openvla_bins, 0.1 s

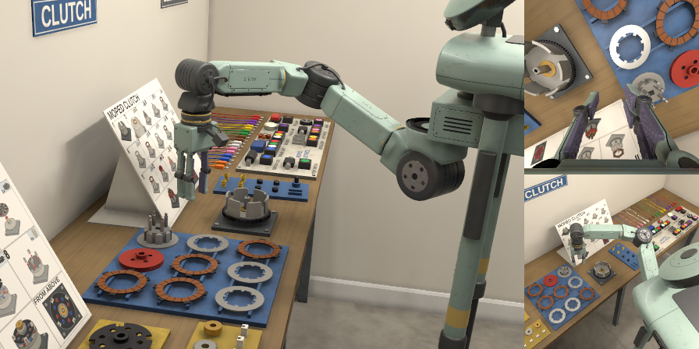R -147 30 1419, -5 94 32, -62 22 -75, 41. Base. Camera 1426, 6 -94 -32

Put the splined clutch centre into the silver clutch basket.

115 131 118 127 140 132 88 128 128 128
